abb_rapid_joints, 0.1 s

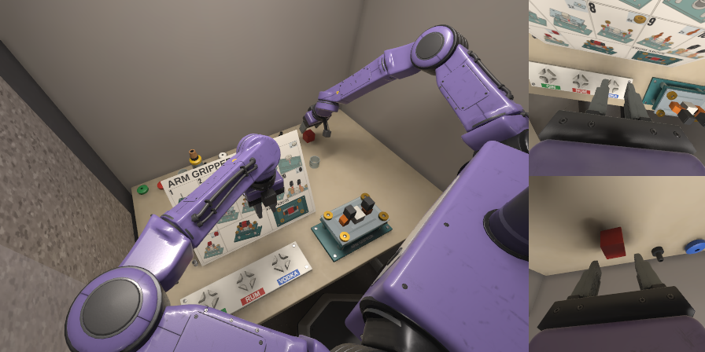R joints 118 30 16 81 91 27 -123, 656 -378 72, 47 -15 -87, 30 95 -1, 60. L joints 104 37 78 113 -49 -100 -92, 428 85 188, -2 1 -100, -30 -96 0, 30. Torso joints 828. Base. Camera 147 298 747, 51 -40 -77, -68 -73 -7
T_ROB_R: MoveAbsJ [117.5,29.7,16.2,80.7,91.4,27.4,-122.6], vmax, fine, tool0;
T_ROB_R: g_MoveTo 60.0;
T_ROB_L: MoveAbsJ [103.6,36.7,78.1,112.7,-49.4,-100.0,-92.2], vmax, fine, tool0;
T_ROB_L: g_MoveTo 30.0;
Set_torso [827.8];
Set_base [0.0,0.0,0.0];

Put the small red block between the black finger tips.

T_ROB_R: MoveAbsJ [117.6,30.0,15.7,81.2,90.4,25.8,-121.5], vmax, fine, tool0;
T_ROB_L: MoveAbsJ [102.4,41.1,77.4,111.6,-52.1,-99.8,-97.4], vmax, fine, tool0;
